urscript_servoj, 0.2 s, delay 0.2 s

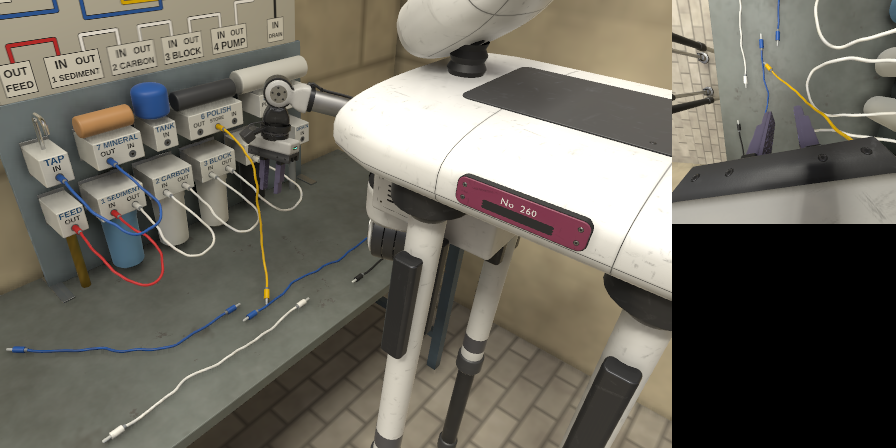R joints 69 93 -72 114 110 -98 -56, 650 -52 266, -4 19 -98, 97 26 1, 28. Torso joints 615. Base. Camera -154 637 855, 54 -63 -55, -74 -67 3
servoj([1.2096, 1.6276, -1.2583, 1.9964, 1.9217, -1.7166, -0.9786])
rq_move(190)
set_torso([0.615])
set_base([0.000, 0.000, 0.0000])

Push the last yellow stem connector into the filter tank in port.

servoj([1.2737, 1.6313, -1.3235, 2.2619, 1.8761, -1.7070, -1.4474])
set_torso([0.616])
set_base([0.000, 0.000, 0.0001])
